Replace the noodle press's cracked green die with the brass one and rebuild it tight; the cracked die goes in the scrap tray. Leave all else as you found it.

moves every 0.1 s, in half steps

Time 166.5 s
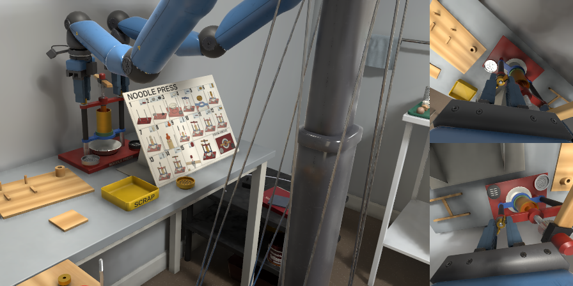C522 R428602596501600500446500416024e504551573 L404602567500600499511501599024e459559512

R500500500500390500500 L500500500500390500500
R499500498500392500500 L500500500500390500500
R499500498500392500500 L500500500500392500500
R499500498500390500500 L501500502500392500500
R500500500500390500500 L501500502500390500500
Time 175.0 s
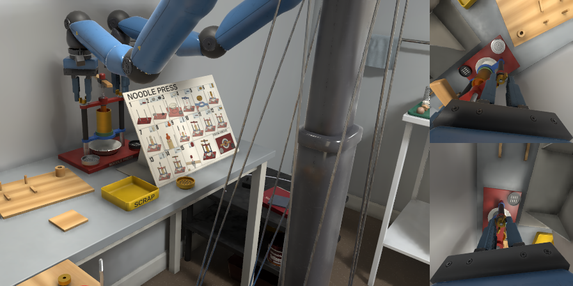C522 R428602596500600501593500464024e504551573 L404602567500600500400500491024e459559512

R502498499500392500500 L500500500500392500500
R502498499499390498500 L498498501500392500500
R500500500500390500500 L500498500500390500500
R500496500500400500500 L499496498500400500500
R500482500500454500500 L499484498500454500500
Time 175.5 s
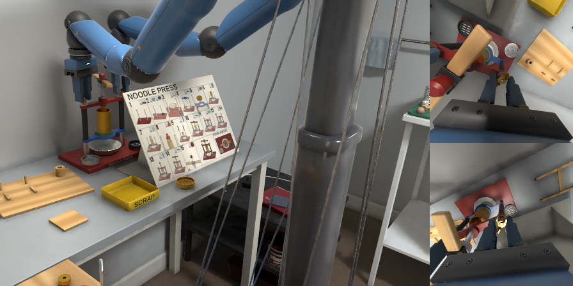C522 R428601596500600500573500569024e504551573 L404601567500600500465500406025e459559512

R500470500500508500500 L499470498500506500500
R502478499500518500500 L502478499500518500500
R502492499500508500500 L502492499
hold
hold
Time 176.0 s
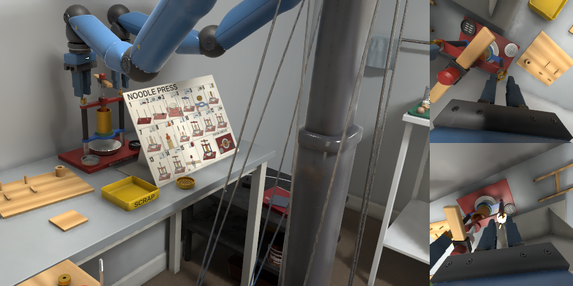C522 R428597596500600500576500565024e504551573 L404597567500600500461500408024e459558513

R500500500500546500500 L500500500500546500500
R500500500500592500500 L502500499500594500500
R500500500500608500500 L502500499500608500500
R502498499500610500500 L502500499500608500500
R502498499500610500500 L500498500500608500500
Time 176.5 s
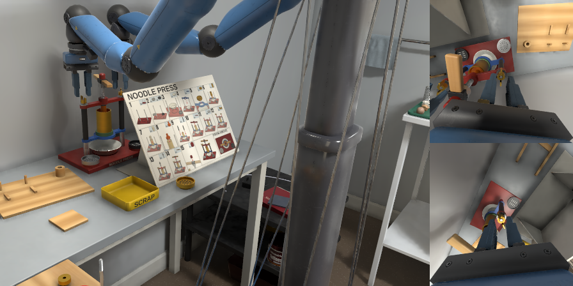C522 R428597596500600500600500494024e504551573 L404597567500600500408500460024e459558513

R500500500500608500500 L500498500500610500500
R500500500500608500500 L500500500500610500500
R500498500500610500500 L500500500500610500500
R502500499500610500500 L502500499500608500500
R502500499500610500500 L502498499500608500500
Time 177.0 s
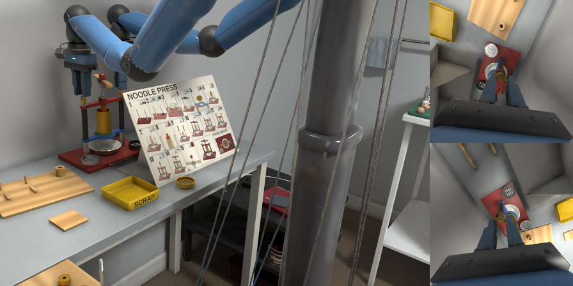C522 R428597596500600500545500411024e504551573 L404597567500600500420500560024e459558513

R500500500500608500500 L500498500500610500500
R500498500500608500500 L500500500500610500500
R500498500500608500500 L500500500500608500500
R500500500500608500500 L500500500500608500500
R500500500500610500500 L500498500500610500500
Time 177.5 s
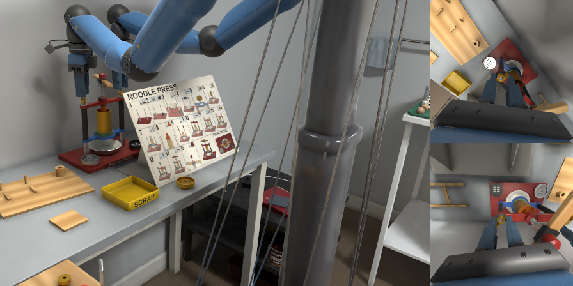C522 R428597596500600500455500411024e503550573 L404597567500600499501501600024e459558513

R502502499500600500500 L502502499500598500500
R502518499500546500500 L502518499500546500500
R500534500500486500500 L500534500500488500500
R500526500500438500500 L500526500500444500500
R500508500500408500500 L500508500500420500500
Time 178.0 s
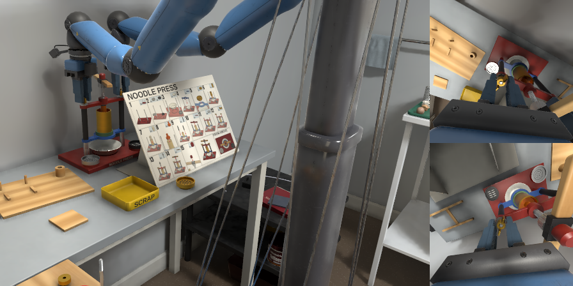C522 R428602596500600500430500429024e504551573 L404602567500600499533501594024e460559512

R502500499500396500500 L500500500500414500500
R499498498498394501500 L500498500500414500500
R499498498500394500500 L500498500500412500500
R499498498500394500500 L500498500501412502500
R499498498500396500500 L500498500501412502500
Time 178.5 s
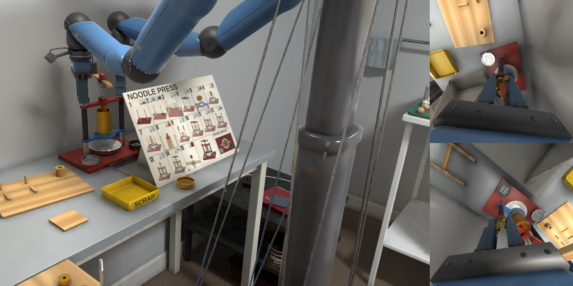C522 R428602596500600500522500403024e504551573 L404602567500600500452500588025e459559512

R500500500500396500500 L501500502500412500500
R500500500500394500500 L501500502500412500500
R500500500500394500500 L501500502500412500500
R500500500500394500500 L500500500500412500500
R501500497500394500500 L500498500500412500500
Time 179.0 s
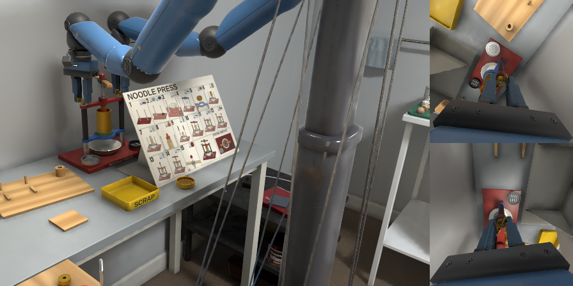C522 R428602596500600500590500457024e504551573 L404602567500600500405500531024e459559512

R501500497500394500500 L500498500500410500500
R502500499500402500500 L500498500500418500500
R502498499500440500500 L500500500500450500500
R500498500500480500500
hold
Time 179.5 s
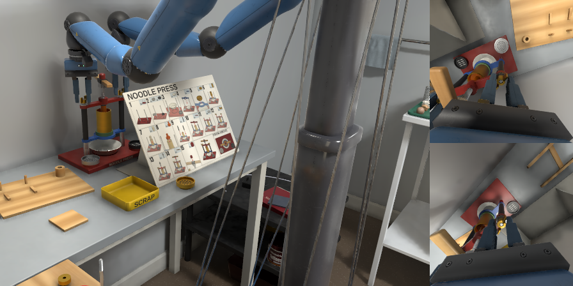C522 R428602596500600500594500533024e504551573 L404602567500600500406500467024e459559512

R500500500500500500476 L502500499500500500476
hold
hold
R500498500 L500498500
hold
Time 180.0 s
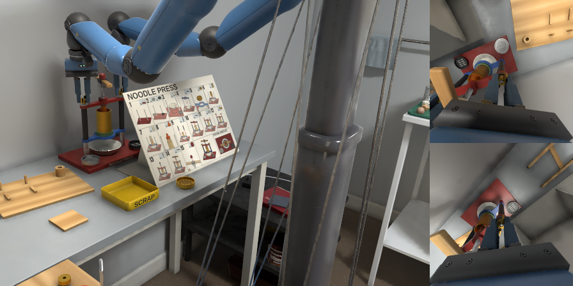C522 R428602596500600500594500533016e504551573 L404602567500600500406500467016e460559512

hold
hold
hold
R500496500 L499496498
R500492500 L499492498
hold
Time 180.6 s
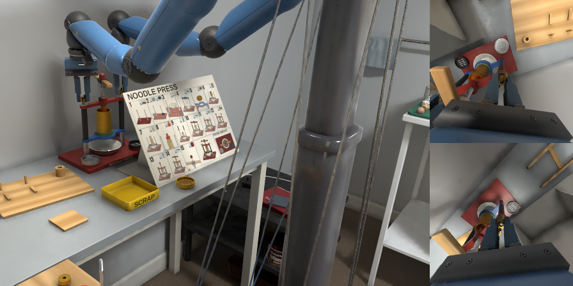C522 R428601596500600500594500533016e504551573 L404602567501600500406500467016e459559512

hold
hold
R496482500505500516500 L499480498
R496462498509500532500 L499464494500498500500
R517448481510502533500 L500470472501488502500
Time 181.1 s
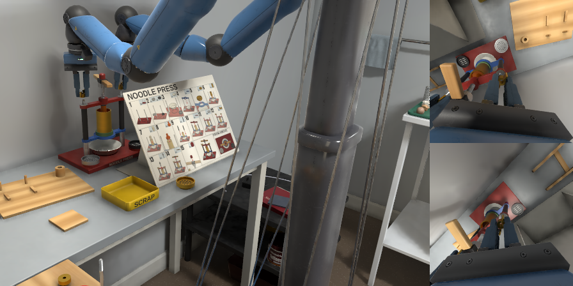C522 R428596595485599504593513533016e509557572 L404597566500600500406500465016e459559512

R548446460505502525500 L503496450501478502500
R567446447504500519500 L502536441500470500500
R576450440502500515500 L502570441499464498500
R580458439501500513500 L502588441499462498500
R584466442501500513500 L500592444500462500500
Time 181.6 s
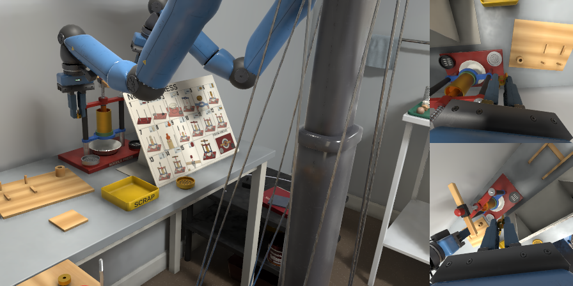C522 R447583581468594508590528533016e528572563 L404612550501600500422501438016e464567502

R589478446498498513500 L501592446500462500500
R592496447499498510500 L503592445498462501500
R587528451498498501500 L503592445499462503500
R580558455496498493500 L501590446501464502500
R572578460495496487500 L500590449500466500500
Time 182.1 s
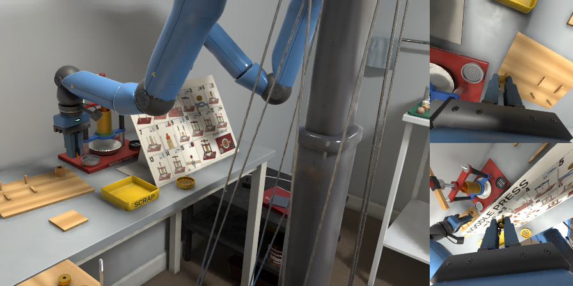C522 R470589568465594505589531534016e552580556 L405638535500600500449500414016e470573491

R565588464495496484500 L501584453500468500500
R561592466495498484500 L500566472500480500500
R560590467496498486500 L501544490
R556590469496498486500 L500522500
R556592469496498486500 L500508500
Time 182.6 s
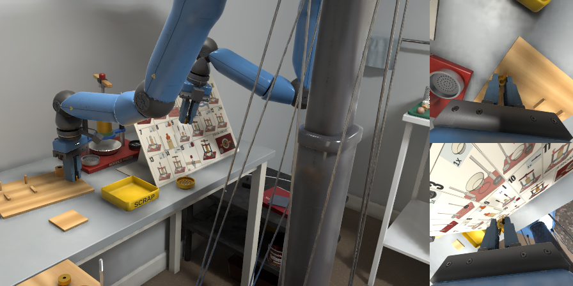C522 R487615559479598501592519536016e573582554 L405652530501600500460500408016e470574489

R555592470499498487500
R553592471499498487500 L500500500
R550594475498500485500
R549594476498500485500
R539588480499500487500
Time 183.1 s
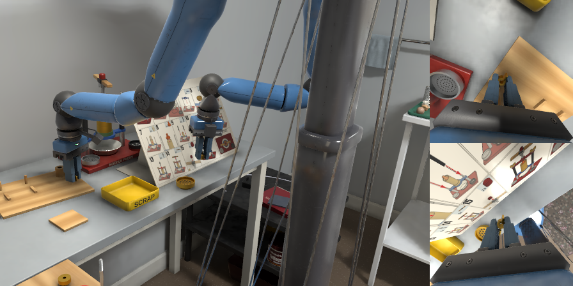C522 R500639552492600500593508536016e584581554 L405652530501600500460500408016e470574489

R530580485500500488500
R517560493499500491500
R506538499500500493500
R502520499
R500508500500500500520 L500500500500500500520
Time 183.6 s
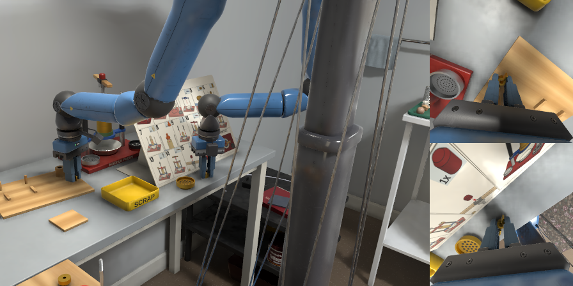C522 R504654550500600500593500536016e583581555 L404652530501600500460500408016e470574489

R500502500
hold
hold
hold
hold
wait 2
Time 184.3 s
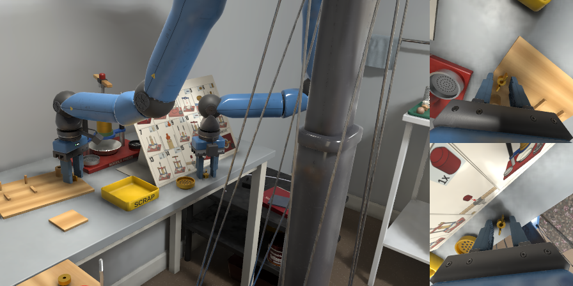C522 R504654550499600500593500536036e583581555 L404652530501600500460500408036e470574489

R498478501 L503478501500508500500
R490454503502498499512 L505458501500520500503
R471432505503496501500 L511450503500528500500
R448416507504496502500 L516448504500534500500
R436410510504496507500 L518448508500538500500
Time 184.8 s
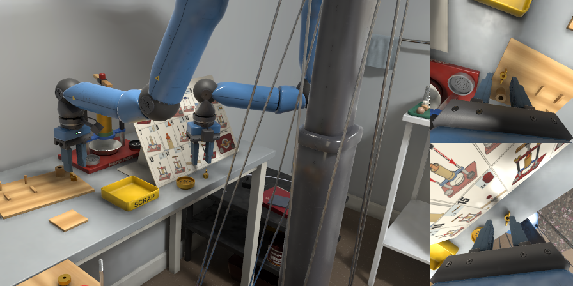C522 R498640551498600502592501538036e578582554 L407642531500600500442500418039e474576488

R434410511504496511500 L518450508500538500500
R435408512505496513500 L518450508500538500500
R437408511506496515500 L518448508500538500500
R436410510505496516500 L519448509500538500500
R435410508505496516500 L521448508499538498500
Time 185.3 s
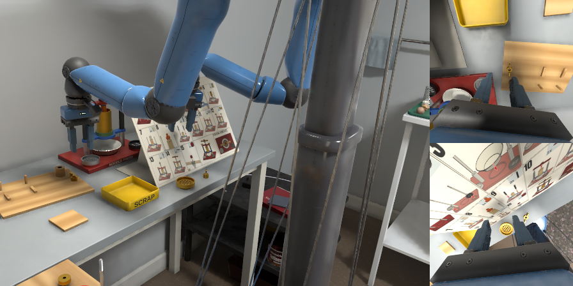C522 R480615554485599506590511542048e564582554 L412627533500600500416500445039e477577487

R434408511505496516500 L520450507499538498500
R434408511506496515500 L516450507500536500500
R434410511506496515500 L518450508500536500500
R434412513507496517500 L518450508500536500500
R427420522506498515500 L516458507502532503500
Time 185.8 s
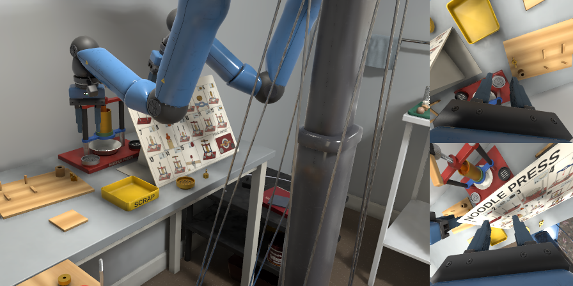C522 R461589557470595511586522546048e545579553 L417613535500600500402500478039e478577488

R419434529507498512500 L510468506504524507500
R413460541508496502500 L505484504503512505500
R409482551508496493500 L501496502
R407494554507498489500
R406500557507498489500
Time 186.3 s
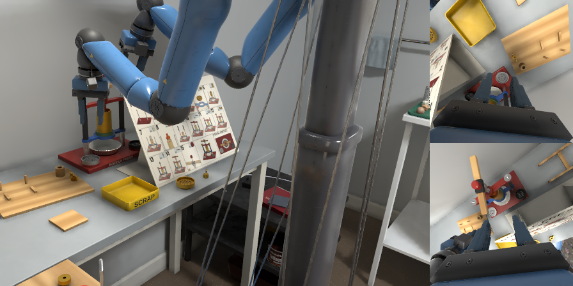C522 R439579567469594516584519550048e521568556 L419609536496600502401496489039e480577488

R408502556506496490500
R413500553506496490500
R430500543503498489500
R453502530500498488500
R479502515500498488500
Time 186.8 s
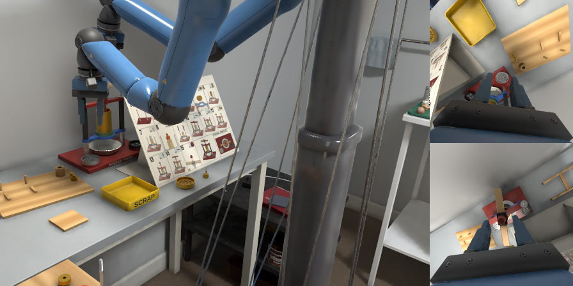C522 R416580582481596519585506553048e501551562 L418609536496600502401497489039e480577488

R498500504498500489500
R503500498498500492500
R503500498499500494500
R502500499500500496500
hold
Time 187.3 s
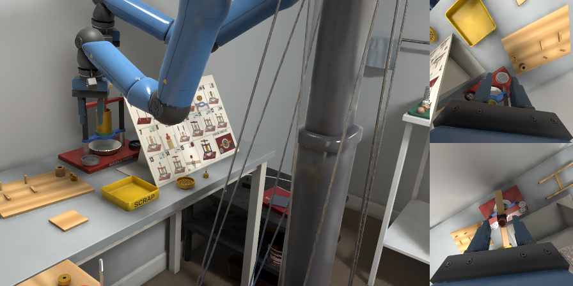C522 R415580582489598518585500553048e498546563 L419609536496600502401497489039e480577488

hold
hold
R503508498
R508520498
R506540499
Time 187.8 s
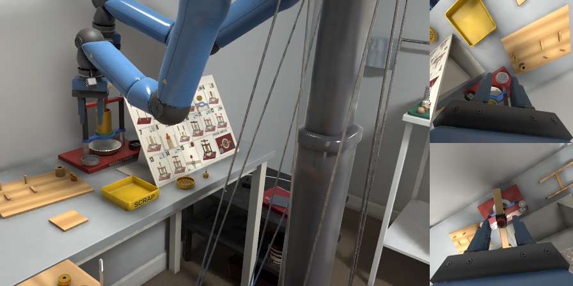C522 R416583582489598518585500553048e499547562 L419609536496600502401497489039e480577488

R502554499
R500550500
R500536500
R500518500
hold
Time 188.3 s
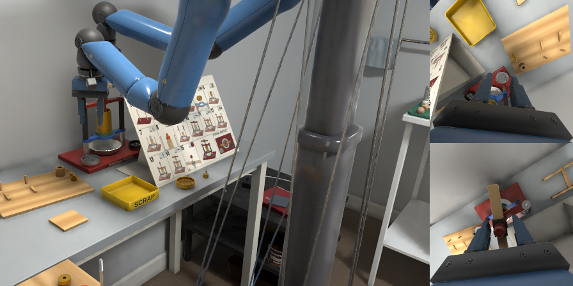C522 R416593582489598518585500553048e501550562 L418609536496600502401497489039e480577488

hold
R500498500500500500460
R500498500500500500460
R500498500500500500460
hold
R500500500500500500460
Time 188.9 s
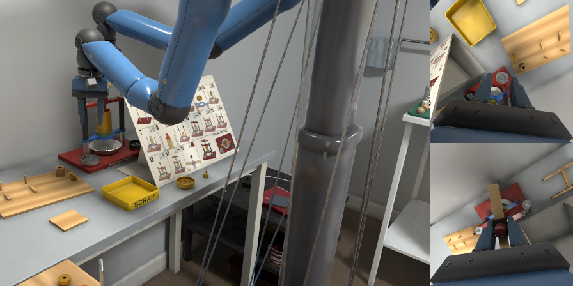C522 R416593582489598518585500553028e501550562 L419609536496600502401497489039e480577488

R500500500500500500471
hold
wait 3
R502488499
R502474499
R500458500
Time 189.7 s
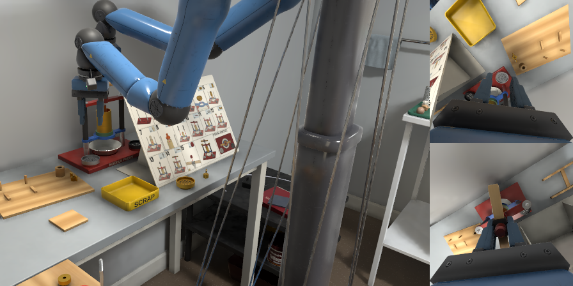C522 R416591582489598518585500553027e501550562 L418609536496600502401497489039e480577488

R504450502
R515448514
R530456531 L501498502
R547474553 L501498518
R559490570 L501496541499500498500
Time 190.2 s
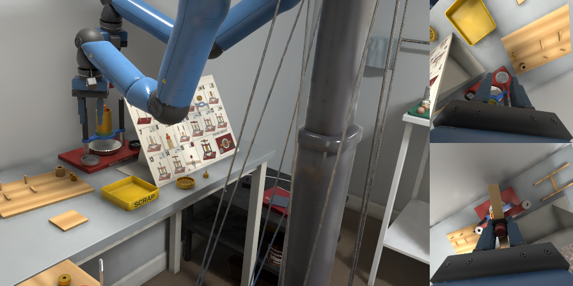C522 R422580588489598518585500553027e502551566 L418609537496600502401497489039e479577489

R565500576 L497494571
R565504576 L496492597499500498500
R566510573 L495492607499500498500
R565514571 L495492607499500498500
R565518571 L495492607499500498500
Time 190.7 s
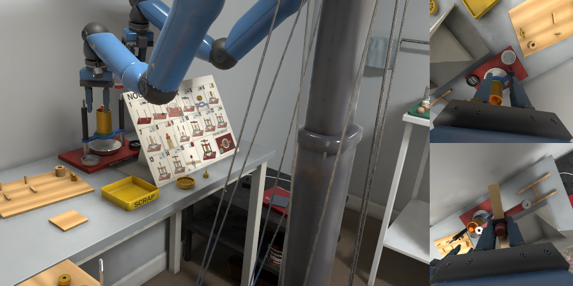C522 R440582609489598517585500553027e514560574 L417608563499600501401499489039e470568505

R561520569 L497490601499500498500
R551518556 L497492578
R538512541 L497494550
R519504521 L500496523502500499500
L500498504
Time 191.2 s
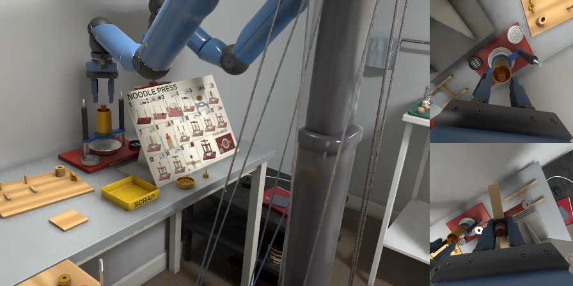C522 R452587623489598517585500553027e522564579 L416606582500600499401500489039e465558519

hold
hold
R502496499
hold
hold
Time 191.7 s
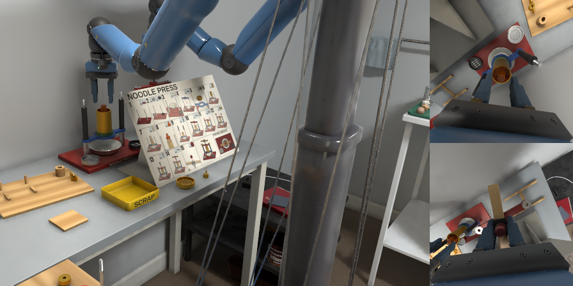C522 R452587623489598518585500553027e522564579 L416606582500600500401500489039e465558519

hold
hold
hold
hold
hold
